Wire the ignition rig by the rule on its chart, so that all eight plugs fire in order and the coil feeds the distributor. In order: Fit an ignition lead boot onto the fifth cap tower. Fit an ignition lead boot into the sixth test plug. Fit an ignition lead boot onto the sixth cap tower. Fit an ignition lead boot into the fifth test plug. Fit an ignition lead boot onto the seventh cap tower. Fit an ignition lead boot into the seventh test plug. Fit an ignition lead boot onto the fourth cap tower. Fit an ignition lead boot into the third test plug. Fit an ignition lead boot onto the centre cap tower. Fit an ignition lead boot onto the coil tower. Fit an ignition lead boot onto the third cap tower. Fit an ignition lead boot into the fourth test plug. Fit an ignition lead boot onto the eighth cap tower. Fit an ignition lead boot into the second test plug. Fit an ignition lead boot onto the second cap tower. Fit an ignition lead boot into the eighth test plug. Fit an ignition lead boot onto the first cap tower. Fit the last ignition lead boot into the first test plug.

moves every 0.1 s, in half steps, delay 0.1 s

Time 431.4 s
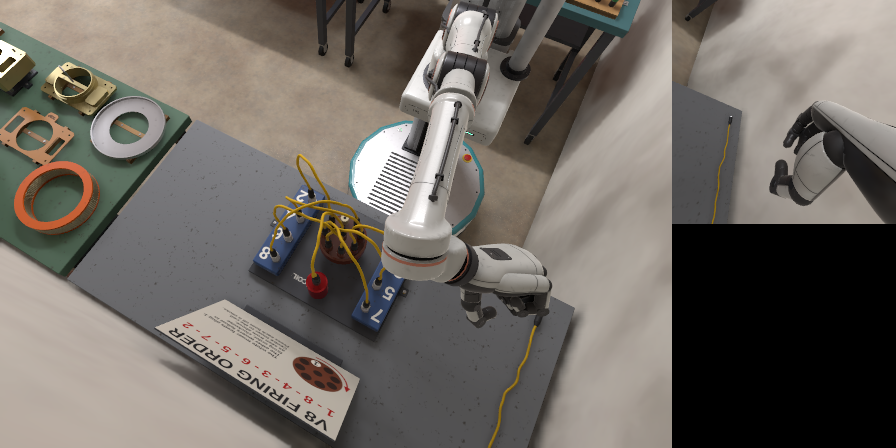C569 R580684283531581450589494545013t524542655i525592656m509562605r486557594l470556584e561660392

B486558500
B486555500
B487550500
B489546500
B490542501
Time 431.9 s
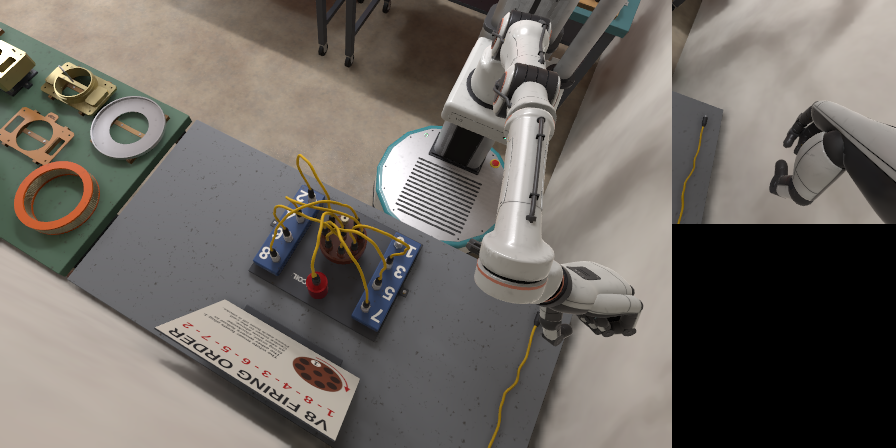C569 R611684276531581450589494545013t524542655i525592656m509562605r486557594l470556584e592660384

B491538500
B492532500
B493527500
B494522500
B496517500
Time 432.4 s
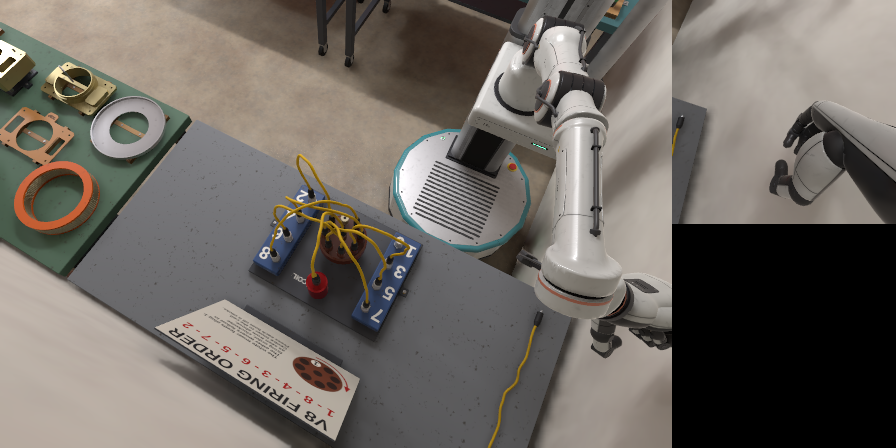C569 R630684272531581450589494545013t524542655i525592656m509562605r486557594l470556584e614660379

B498511500
B499505500
hold
hold
hold
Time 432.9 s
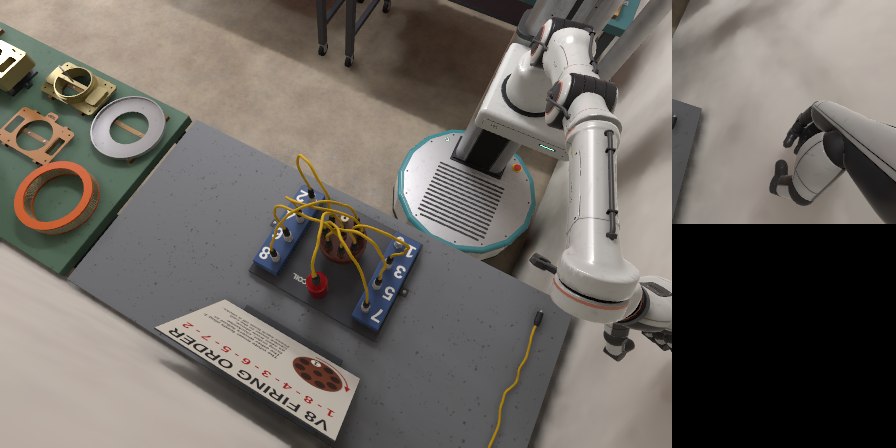C569 R633684271531581450589494545013t524542655i525592656m509562605r486557594l470556584e617660378

hold
R499508504504506501500
R495520506510512501500
R493534507513516506500
R489548509515522511500
